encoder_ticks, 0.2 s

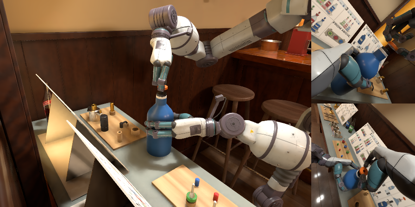R joints 36 51 -18 117 76 -81 -22, 572 -251 257, 1 0 -100, 50 87 0, 16, tips 24 32 133, 26 83 135, 9 55 86. L joints 9 -2 -41 102 -42 -26 123, 572 -254 129, 47 -87 -17, -88 -47 0, 88, tips 22 -6 153, 31 -113 155, 7 -114 154. Torso joints 554. Base. Camera 845 367 498, -35 -85 -40, -93 36 3
2461,2623,1840,3379,2917,1124,1798,16,24,32,133,26,83,135,9,55,86,2151,2028,1580,3207,1572,1754,3449,88,22,-6,153,31,-113,155,7,-114,154,554,0,0,2048

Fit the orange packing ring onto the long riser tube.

2462,2621,1839,3376,2916,1124,1796,14,24,33,133,26,81,134,9,54,87,2151,2028,1581,3202,1570,1757,3450,73,20,-43,149,29,-89,155,7,-100,154,554,0,0,2048
